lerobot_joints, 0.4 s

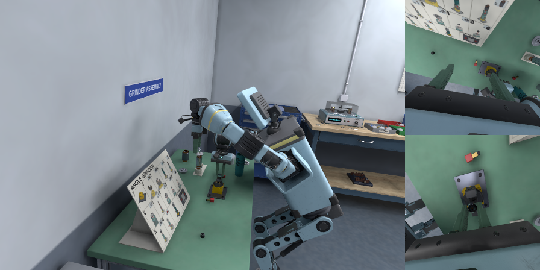R joints 125 -14 -76 80 -92 104 5, 411 155 122, 0 0 -100, 100 -2 0, 21. L joints 167 44 -107 82 -62 108 41, 522 311 315, -1 0 -100, 6 -100 -1, 84. Torso joints 292. Base. Camera 293 1482 755, 17 -94 -30, -98 -19 7
{"right_j1.pos": 124.8, "right_j2.pos": -13.9, "right_j3.pos": -75.8, "right_j4.pos": 79.8, "right_j5.pos": -92.2, "right_j6.pos": 104.1, "right_j7.pos": 4.7, "right_grip.pos": 19, "left_j1.pos": 166.8, "left_j2.pos": 44.3, "left_j3.pos": -106.5, "left_j4.pos": 81.8, "left_j5.pos": -62.2, "left_j6.pos": 108.5, "left_j7.pos": 40.8, "left_grip.pos": 76, "t1.pos": 292.2, "forward.pos": 0.0, "left.pos": 0.0, "turn_left.pos": 0.0}

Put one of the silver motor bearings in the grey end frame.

{"right_j1.pos": 124.8, "right_j2.pos": -12.7, "right_j3.pos": -81.1, "right_j4.pos": 80.4, "right_j5.pos": -91.0, "right_j6.pos": 98.6, "right_j7.pos": 4.3, "right_grip.pos": 11, "left_j1.pos": 167.0, "left_j2.pos": 44.2, "left_j3.pos": -106.4, "left_j4.pos": 81.6, "left_j5.pos": -62.1, "left_j6.pos": 108.8, "left_j7.pos": 40.7, "left_grip.pos": 76, "t1.pos": 289.8, "forward.pos": -0.2, "left.pos": -0.1, "turn_left.pos": 0.0}
